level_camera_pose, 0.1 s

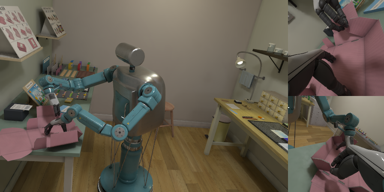R -460 685 1311, 17 98 9, 52 -1 -85, 4, tips 16 36 123, 21 55 125, 4 56 125. L -412 755 1173, -3 100 -1, 98 3 -18, 96, tips 16 13 122, 21 -105 124, 4 -105 125. Base. Camera 1570, 5 34 94, 99 -16 0
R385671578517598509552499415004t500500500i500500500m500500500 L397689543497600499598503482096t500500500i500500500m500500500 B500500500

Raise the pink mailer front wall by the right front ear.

R379665575510599499548494413030t500488501i500514500m500513500 L398692543499600500598501482087t499495501m500511503
